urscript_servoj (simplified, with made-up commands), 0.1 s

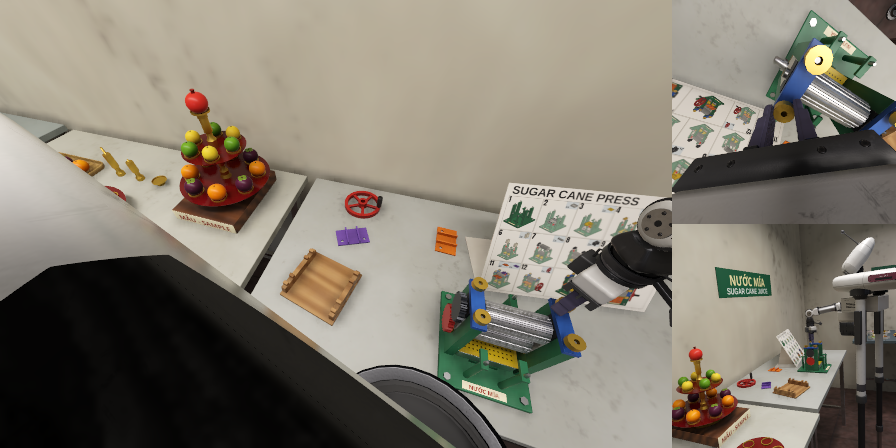R joints 83 108 -91 113 106 -82 148, 647 -196 206, 0 0 -100, -87 49 0, 26. Torso joints 678. Base. Head 34 49. Camera 234 44 667, 54 37 -75, 57 -82 0
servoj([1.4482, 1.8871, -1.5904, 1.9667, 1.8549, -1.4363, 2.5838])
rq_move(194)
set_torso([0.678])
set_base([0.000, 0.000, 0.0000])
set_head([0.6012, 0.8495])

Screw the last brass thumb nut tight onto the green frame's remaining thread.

servoj([1.4518, 1.8847, -1.5857, 1.9684, 1.8547, -1.4321, 2.5758])
rq_move(160)
set_base([0.000, 0.000, 0.0001])
